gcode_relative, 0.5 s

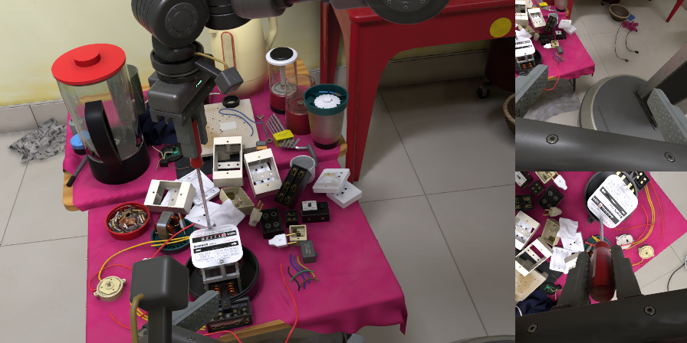R 451 -377 289, 0 0 -100, 46 89 0, 23. L 369 45 428, -45 -74 -49, -87 50 5, 110. Camera 371 296 808, -1 -75 -66, -99 8 -9

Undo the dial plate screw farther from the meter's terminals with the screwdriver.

T1 G91 G1 X0.0 Y-3.7 Z-0.1 A0.2 B0.2 C60.3 S0.0
